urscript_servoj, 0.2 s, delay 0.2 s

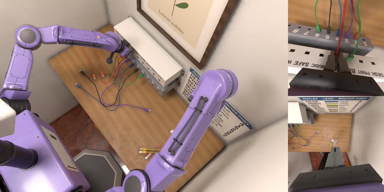R joints 131 17 63 37 2 -145 -116, 596 -234 543, 4 1 -100, 19 -98 0, 4. L joints 124 39 41 86 -69 -51 56, 670 282 245, 50 1 -87, -1 100 0, 14. Torso joints 831. Base. Camera 290 -302 1220, 26 31 -91, 78 -62 1
servoj([2.2907, 0.2939, 1.0948, 0.6491, 0.0297, -2.5239, -2.0184]) # right
rq_move(245) # right
servoj([2.1600, 0.6880, 0.7075, 1.5094, -1.2052, -0.8892, 0.9859]) # left
rq_move(217) # left
set_torso([0.831])
set_base([0.000, 0.000, 0.0000])

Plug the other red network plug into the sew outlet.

servoj([2.2965, 0.2997, 1.0951, 0.6623, 0.0288, -2.5205, -2.0149]) # right
rq_move(255) # right
servoj([2.1664, 0.6930, 0.7040, 1.5217, -1.2089, -0.8898, 0.9909]) # left
rq_move(255) # left
set_base([0.000, 0.000, 0.0006])
